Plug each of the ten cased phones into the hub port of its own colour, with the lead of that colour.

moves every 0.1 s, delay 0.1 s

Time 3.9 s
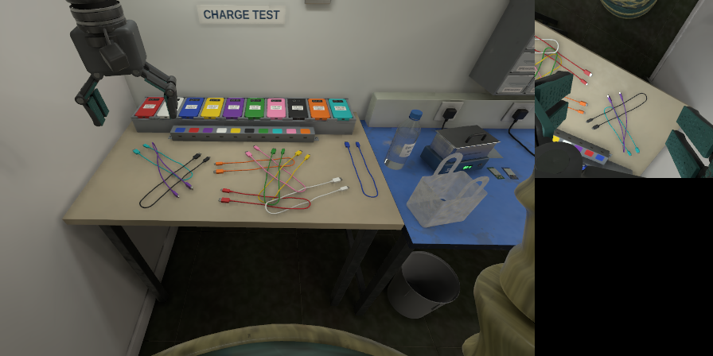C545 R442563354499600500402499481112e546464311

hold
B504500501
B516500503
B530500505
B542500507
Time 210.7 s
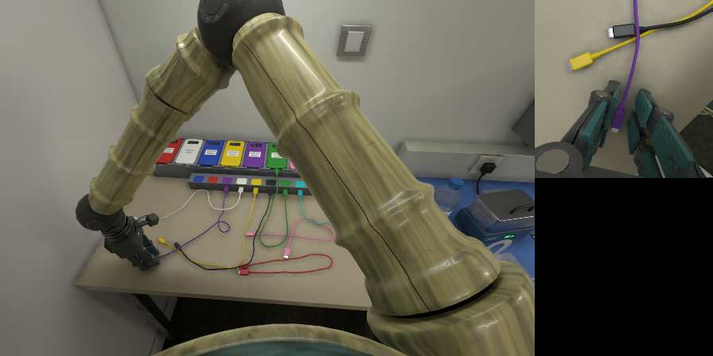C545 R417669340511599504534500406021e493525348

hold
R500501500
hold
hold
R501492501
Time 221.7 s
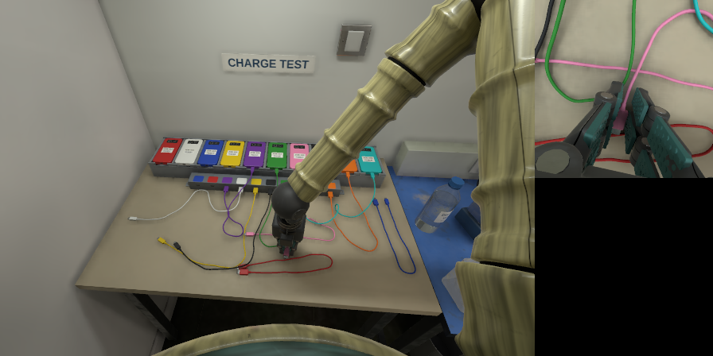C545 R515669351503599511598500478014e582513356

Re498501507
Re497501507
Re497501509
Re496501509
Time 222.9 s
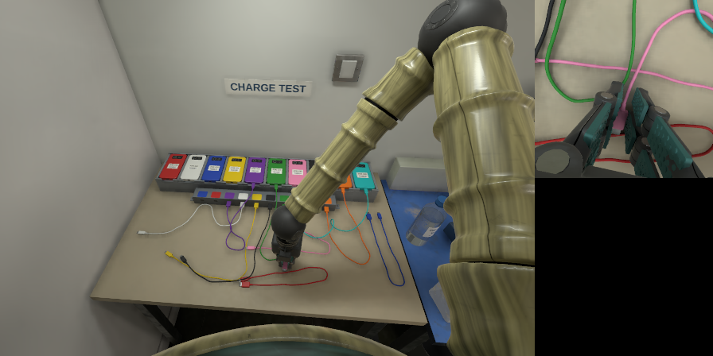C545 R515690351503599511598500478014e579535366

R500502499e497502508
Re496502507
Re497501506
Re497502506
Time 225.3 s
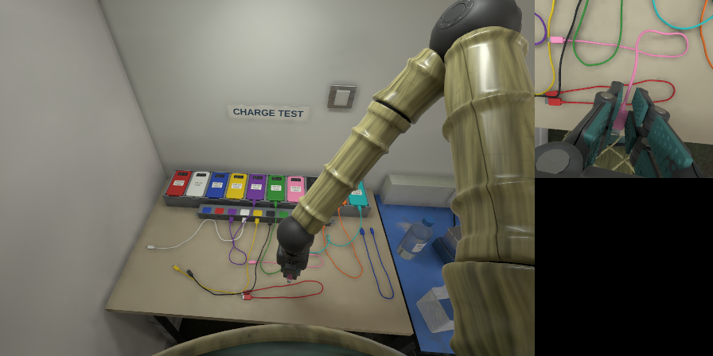C545 R519680339502599512597501474014e585528362

R505453498499525499500e521462476
R504459503499530499500e520470478
R504463505500531500500e519474479
R503466506500531500500e518478481
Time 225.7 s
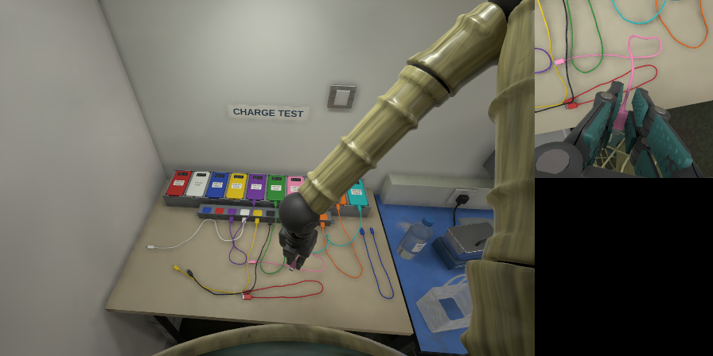C545 R521661339507599509578500438014e594514352

R503469506500530499500e516482482
R502471506500530499500e514484483
R502472507500530500500e514485483
R502474508500530500500e513485484
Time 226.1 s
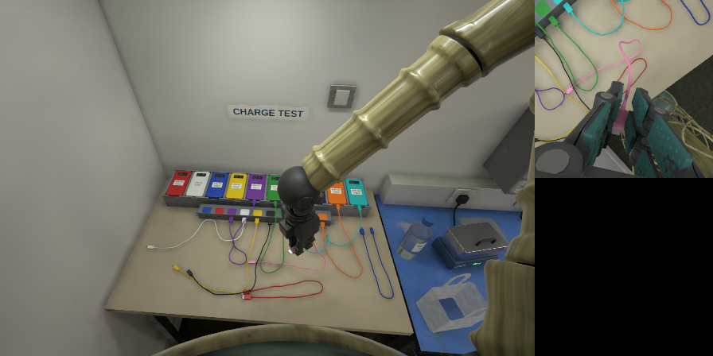C545 R522650342510599506547500412014e600508346

R502475507500530500500e511487485
R502475507500531500500e510488484
R502475507500530499500e509487484
R501476507500530499500e508488485
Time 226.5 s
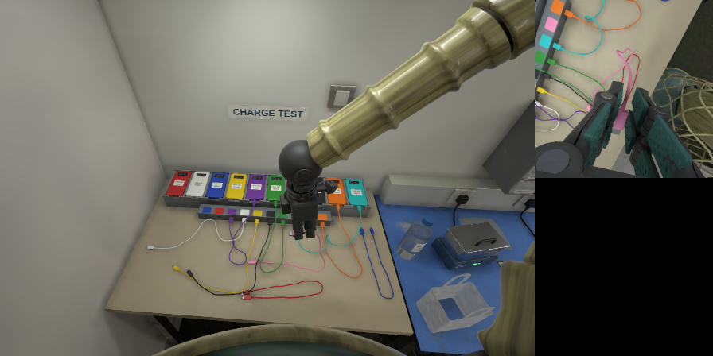C545 R524639345511599500503500400014e606502339

R500476507500530500500e507487485
R500477507500530500500e506487485
R499477507500530500500e504487486
R498477507500530500500e503487486
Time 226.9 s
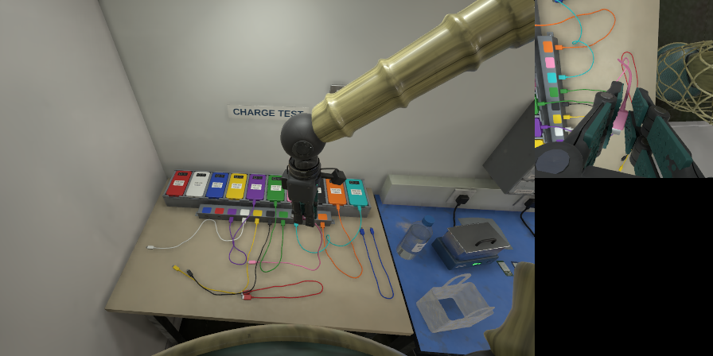C545 R524628348510599495458500409014e609496332

R497476506500530499500e501486485
R496476506500530499500e500486485
R495477506500530500500e499485485
R494477507500530500500e497485485
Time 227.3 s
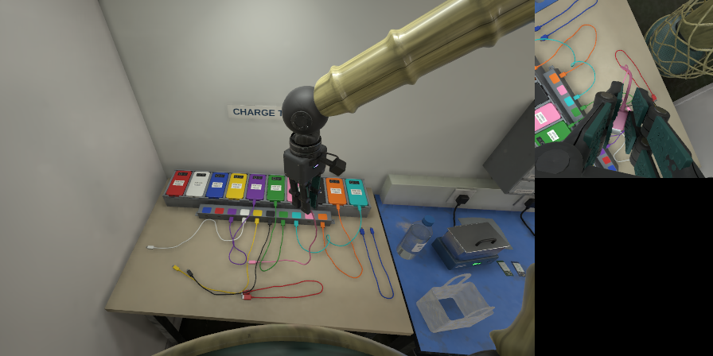C545 R522617351507599490418500442014e610489324

R494477507500530500500e496484485
R493476506500530500500e494483484
R491476507500530500500e492483484
R490476506500529499500e490483484
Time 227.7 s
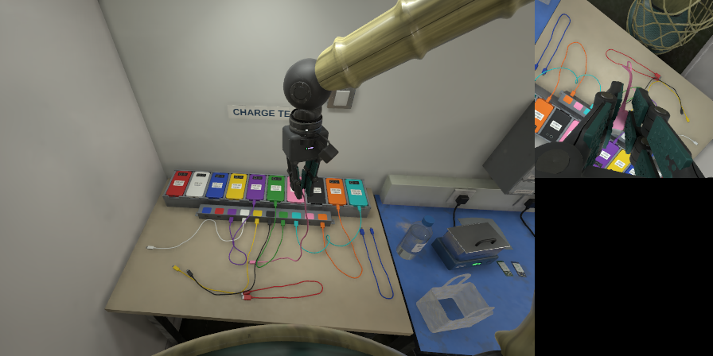C545 R519606354501599488401499485014e607482317

R488475506500529499500e488482484
R486475507501530500500e486481483
R485475507501530500500
R484474507500530500500
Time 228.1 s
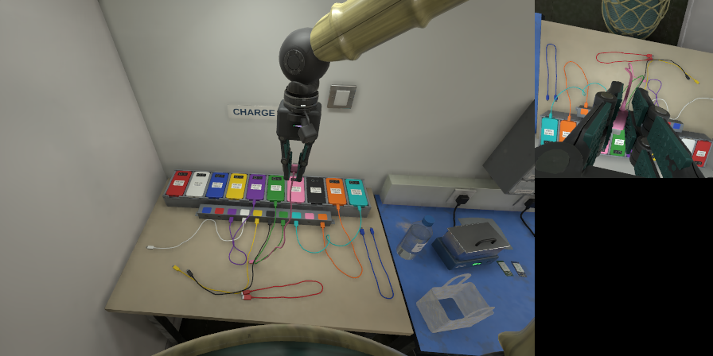C545 R514595357497599489405500530014e600473309

R481473507500530500500
R478470508500530500500e476481481
R475468508500529500500e475482481
R473466508501523501500e474484483
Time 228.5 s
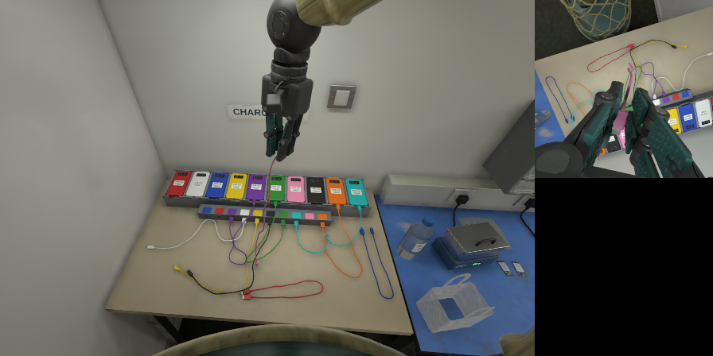C545 R506584360493599490424501565014e592466303

R472466508501516501500e476487487
R477472507500508500500e483492494
R484481505
R492491503
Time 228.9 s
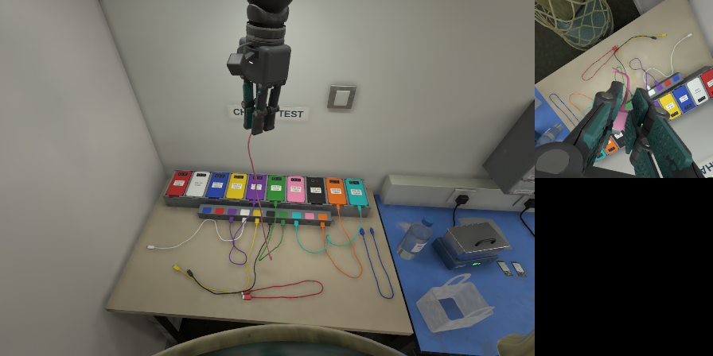C545 R496571363491599492439500579014e582461297

R498497501
hold
hold
hold
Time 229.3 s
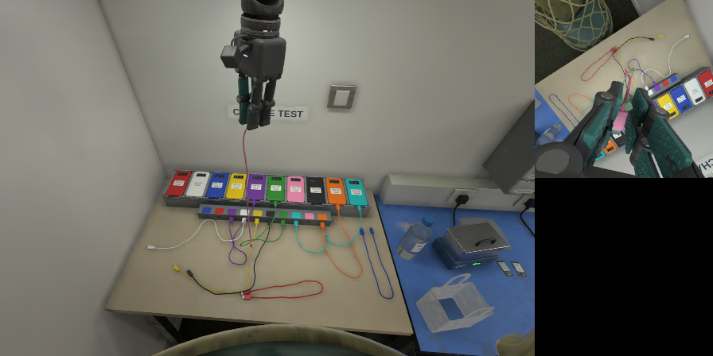C545 R494570364491599492438500579014e581460297

hold
hold
R500501500
hold
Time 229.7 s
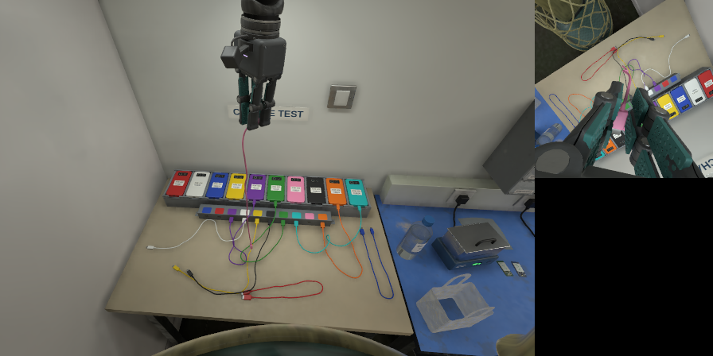C545 R494570364491599492438500579014e581460297

R499500500
hold
hold
hold
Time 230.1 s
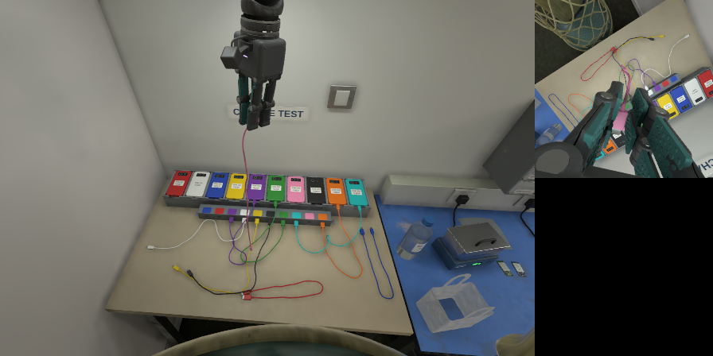C545 R494570364491599492438500579014e581460297

hold
hold
hold
hold
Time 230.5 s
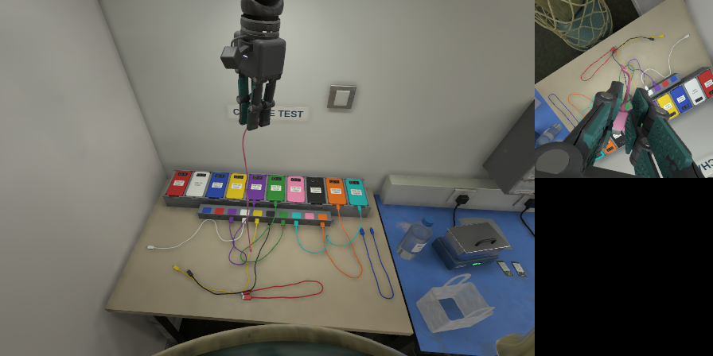C545 R494570364491599492438500579014e581460297

hold
hold
hold
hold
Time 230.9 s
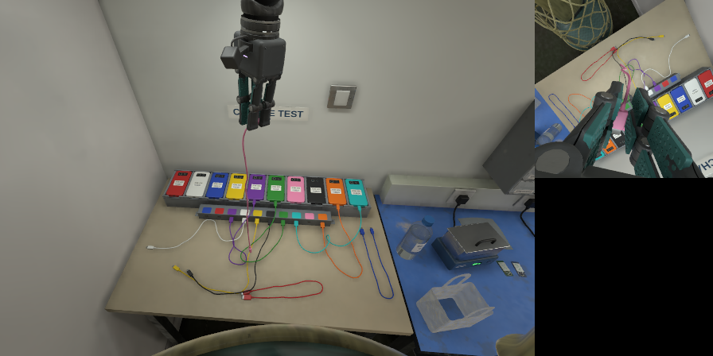C545 R494570364491599492438500579014e581460297

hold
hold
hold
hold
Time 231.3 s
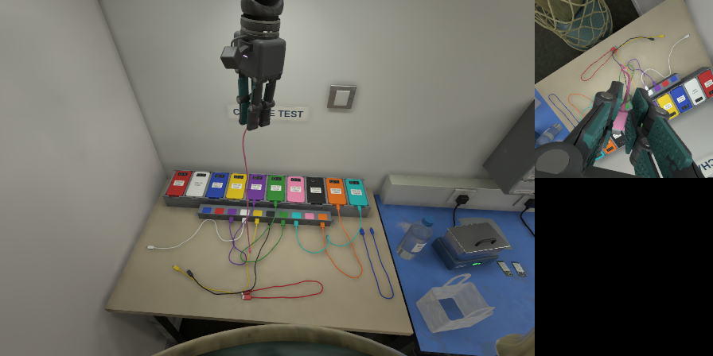C545 R494570364491599492438500579014e581460297

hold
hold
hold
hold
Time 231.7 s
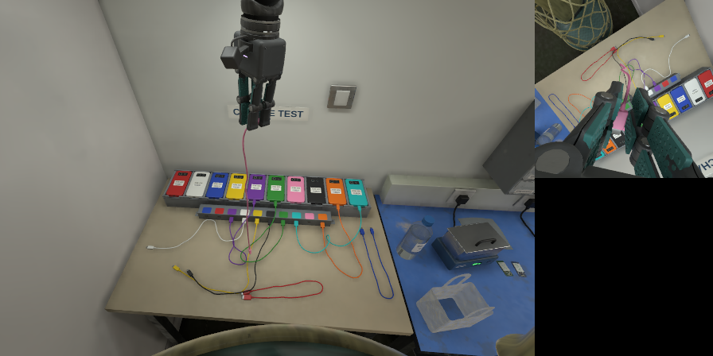C545 R494570364491599492438500579014e581460297

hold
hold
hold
R504500498500486500500
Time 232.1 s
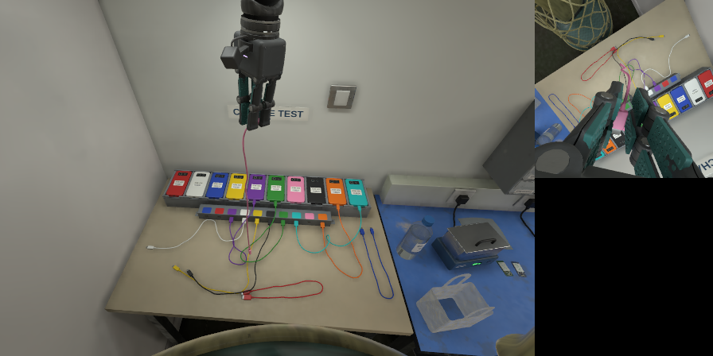C545 R494570364491599492438500579014e581460297

R510500496500472500500e525514514
R517500494500468500500e534517515
R522500492499468500500
R525500489499467500500
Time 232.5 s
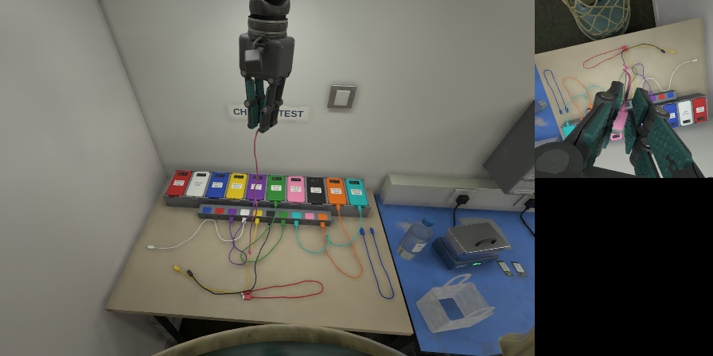C545 R501570361495599489410500544014e593467302

R525500488499467500500
R529499487500468500500e540521503
R535499486500469500500e544522498
R543500483499477500500e546520489
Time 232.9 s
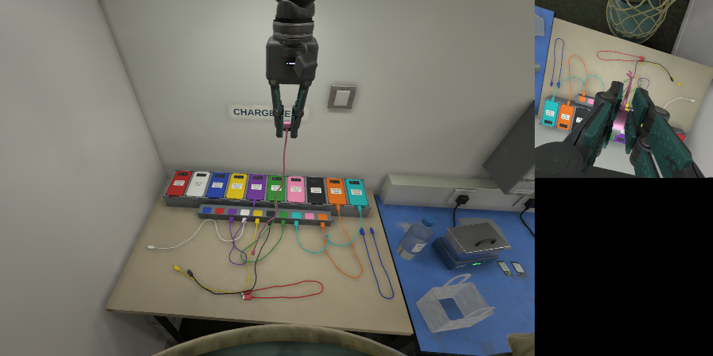C545 R514570356500599488400499496014e612475303

R548500481499487499500e548520480
R549499479500495499500e547521474
R547499479500499499500e548523472
R543499482e550534481
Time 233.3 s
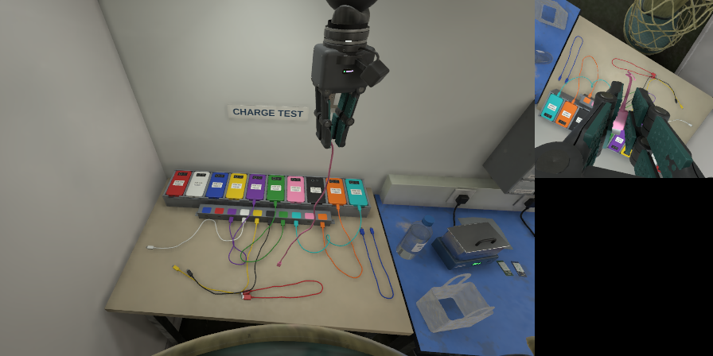C545 R533570348501599489401499484014e628482296

R537502485e550547493
R531510488e544553503
R525521489e538557510
R519535489e534562515
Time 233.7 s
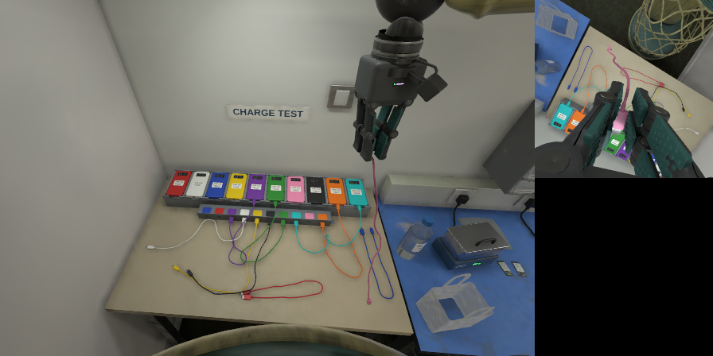C545 R549574341501599489401499484014e654508292

R516546489e530565516
R512552494e519550513
R506554499e509530510
R498553507e499514515
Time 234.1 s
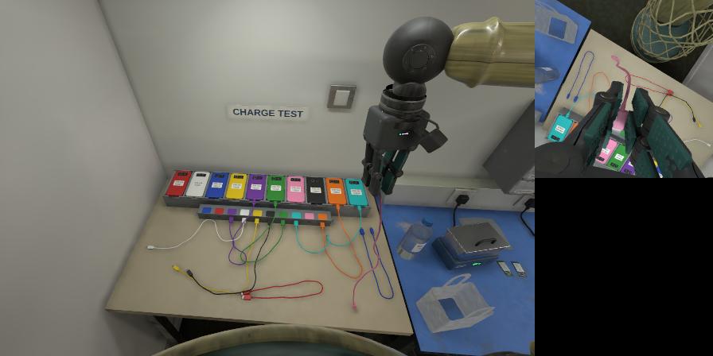C545 R555593339502599488401500484014e662527297

R493551514e491505521
R491548522e486500525
R492546529e480493528
R493544533
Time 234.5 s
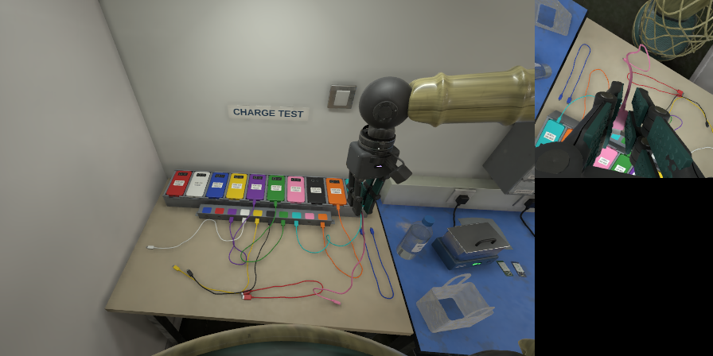C545 R552618348502599487401500484014e657529309

R493542535
R492542535
R491542535e476505533
R492542534502503500500e477509532
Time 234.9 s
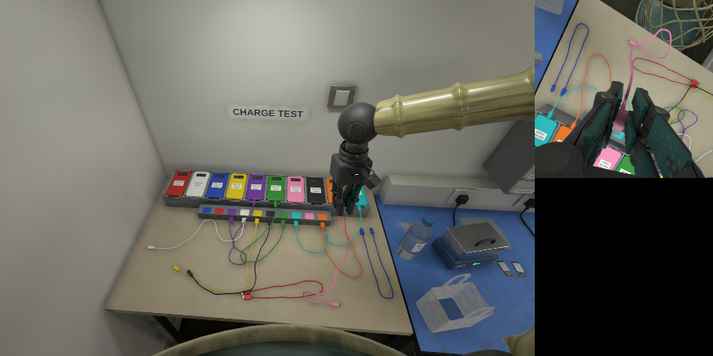C545 R549637363502599487401500484014e646529324

R492543533502505500500e477511531
R492544531501507500500e476513531
R492546528501508500500e476516530
R492548526502509501500e477518528
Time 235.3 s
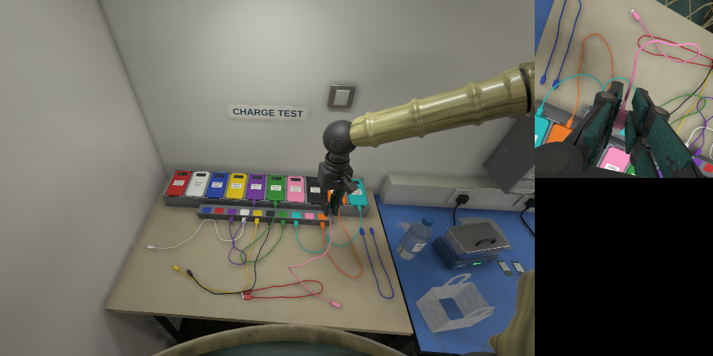C545 R546657376501599487400501494014e635535338

R492550523502509501500e478522527
R492550520501508500500e477525527
R493551519501507500500e477525525
R493552517501505501500e477526523
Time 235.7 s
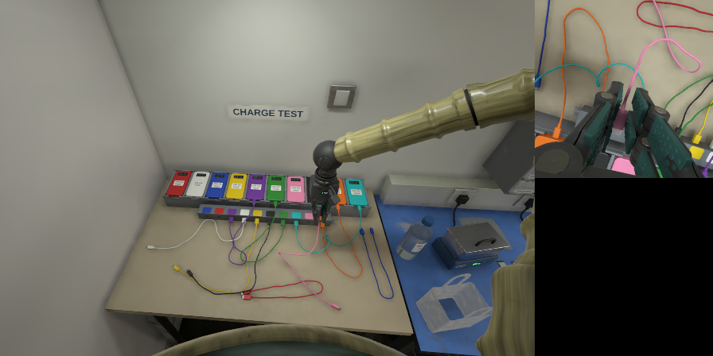C545 R543680385500599487400501506014e625546350

R494552515e479530521
R495550512502501500500e479529519
R497548509e481528516
R498538506e487524511
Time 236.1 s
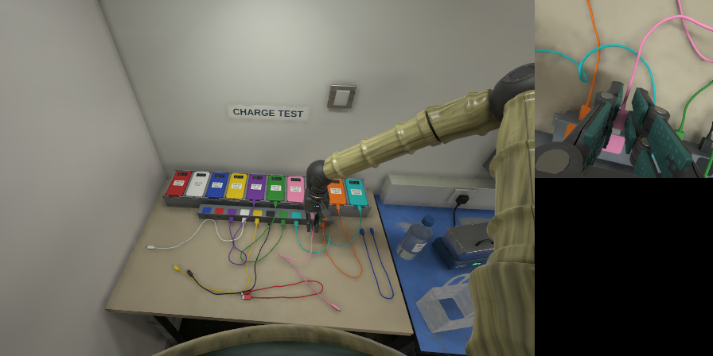C545 R542702390499599488400500508014e616559358

R499525504e491516507
R499511504
R499503505
hold
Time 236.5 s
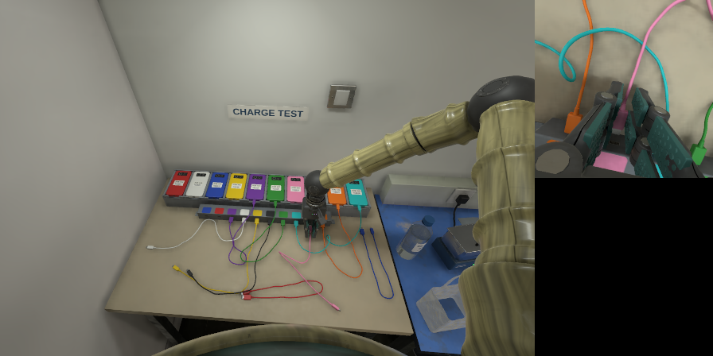C545 R541710392499599489400500508014e613564360

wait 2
R500499500
hold
R500498500
hold
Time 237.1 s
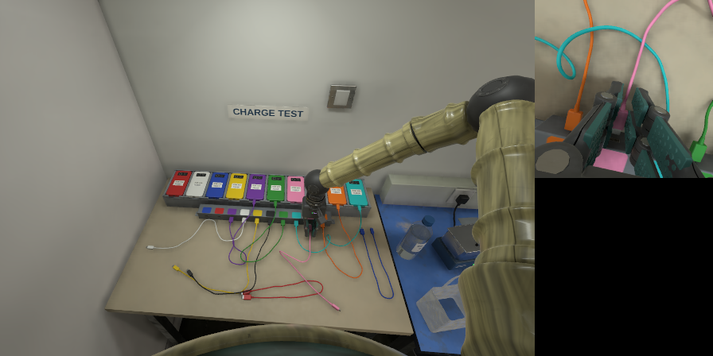C545 R542709392499599489400500508014e614564360

hold
hold
R499499501
R498498502
R498498503
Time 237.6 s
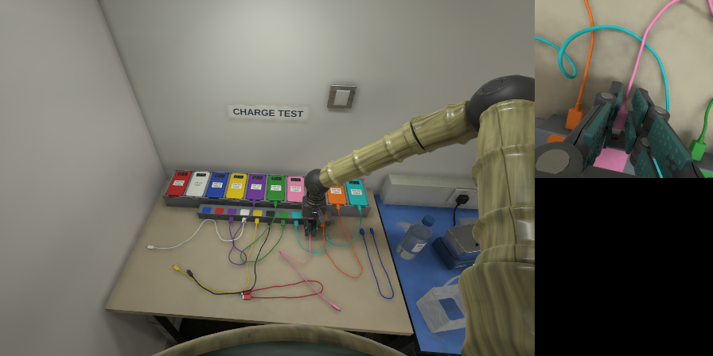C545 R541709393499599489400500508014e613563360

R499499503
R500500502
R500500502
R500500504
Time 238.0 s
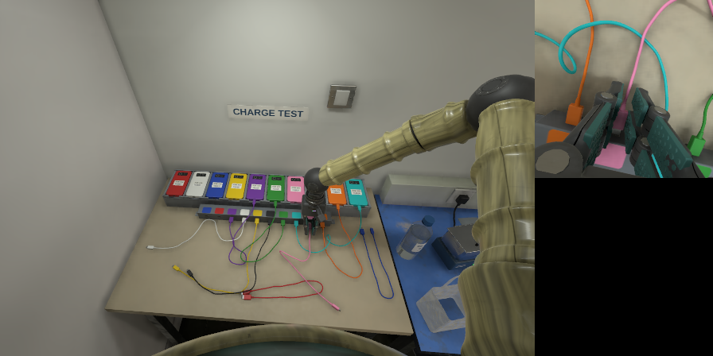C545 R541709394499599489400500508014e613563361

R500500506
R500501508
R501501510
hold
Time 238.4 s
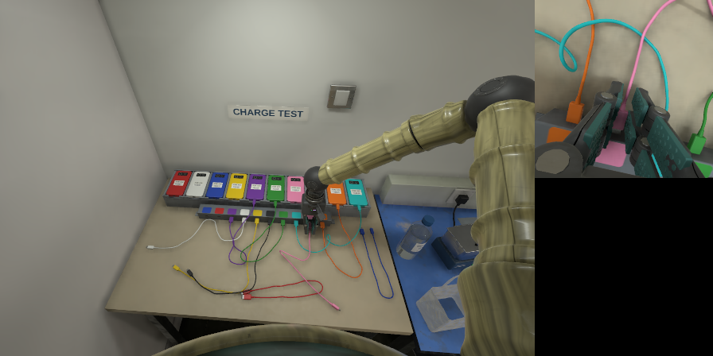C545 R541708395499599487400500508014e613564362

hold
hold
hold
R501500515
R501500520
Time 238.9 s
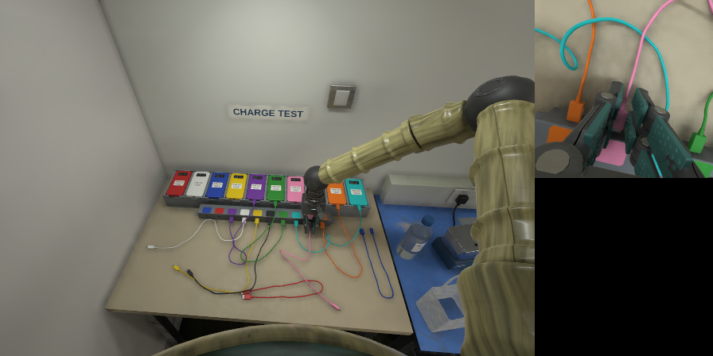C545 R541708395499599487400500508014e613564362

R501500521
hold
R500500510e502499499
R500500503504500500512
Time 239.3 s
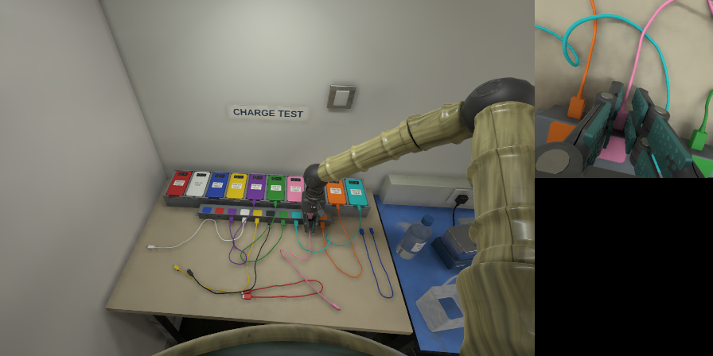C545 R541708397499599485400500508014e612565362

R500500502
hold
hold
hold
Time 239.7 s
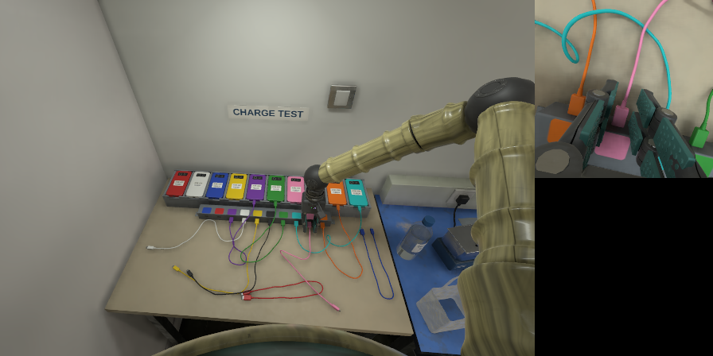C545 R541709396499599488400500508027e613565361

hold
hold
hold
R500490499
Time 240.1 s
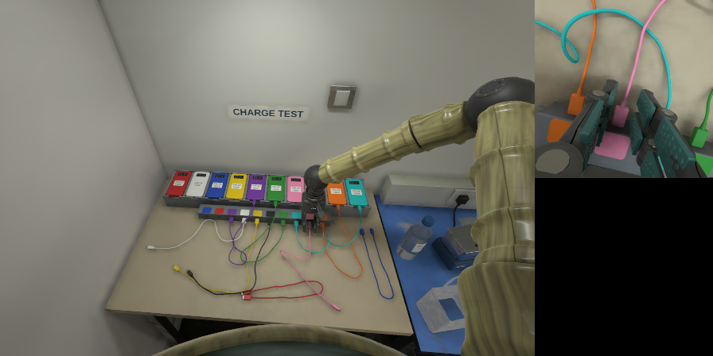C545 R541709396499599488400500508027e613564361

R499478499500499500533
R499464499500494500500e509478492
R500457497500486500500e513476489
R502461489500472500500e514478488
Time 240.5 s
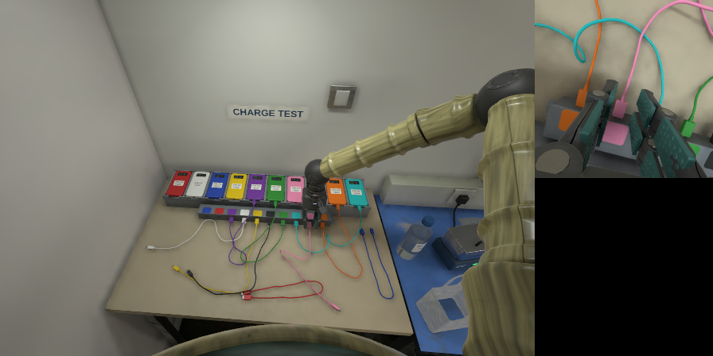C545 R541700396499599489400500504027e615558359

R503471479499459500500e511483490
R503486472499454500500e507489493
R503498470499453500500e504493496
R504504471499453499500e500496499
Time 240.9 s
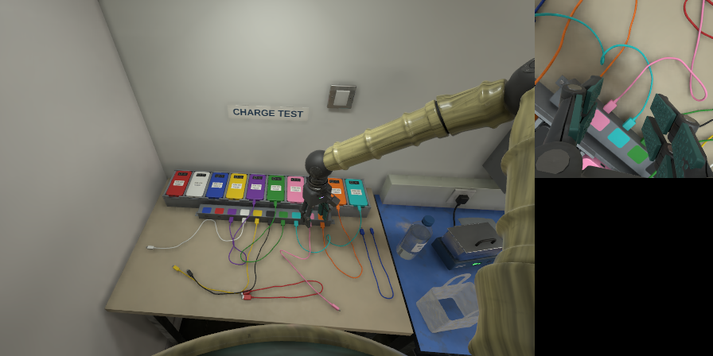C545 R543687388505599490412499452060e620550354

R504505473500453499500e500496499
R503504475500453500500e499496499
R503503475499453500500e499495499
R502503475499453500500e499494499
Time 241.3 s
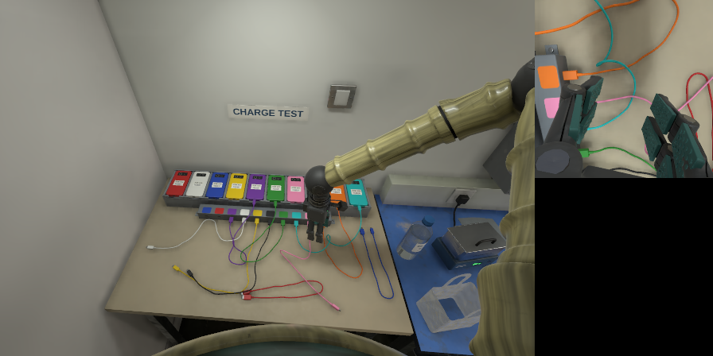C545 R544689376511599497466500406060e621548353

R503504476499453500500e498494499
R503504477499453500500e498493499
R503504477500453500500e497492499
R503504476500453500500e497491499
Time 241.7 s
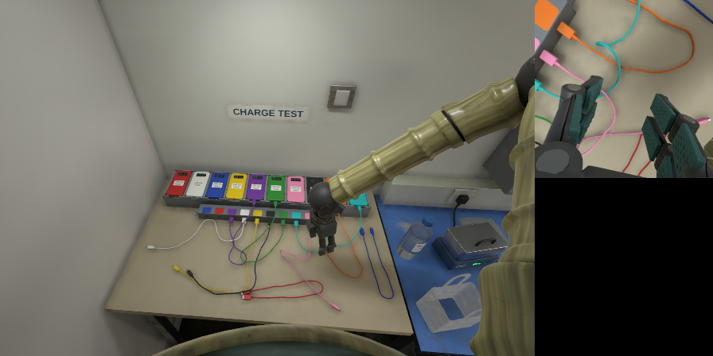C545 R546691365510599505545500411060e620545353

R502503476499453500500e494490500
R502503476499453500500e492488501
R503504475500453500500e490488502
R503504474500453500500e488488503
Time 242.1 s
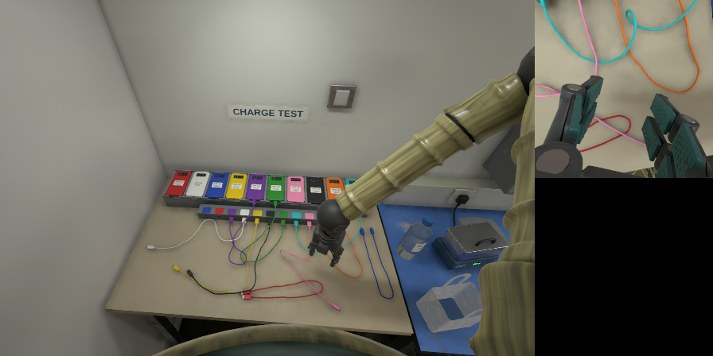C545 R547692356505599510589500454060e618541353

R503504474500454500500e485488504
R503506472499454500500e482490506
R503507471499453499500e480493508
R504509468500453500500e481499509
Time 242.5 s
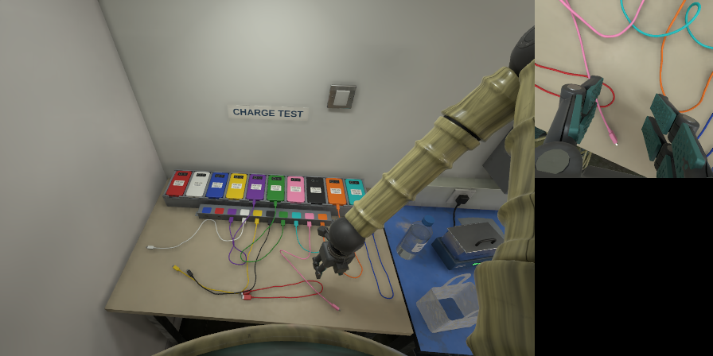C545 R548695344497599511597501524060e612536355

R504512466500456500500e496511506
R504511470499467500500e511520500
R503509477499480500500e517519498
R501505488500491500500e511513498
